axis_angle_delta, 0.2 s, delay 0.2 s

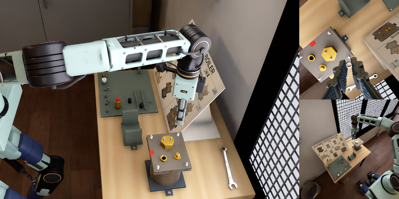R 635 -57 998, -1 0 -100, 30 95 0, 12. Base. Camera 458 -718 1735, 8 71 -70, 100 -7 5

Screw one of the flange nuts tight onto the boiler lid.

position: 0.2 -0.2 -4.2; rotation: 0.00 -0.03 1.00 7.0; gripper: 0.0
base: 0.0 0.0 0.0
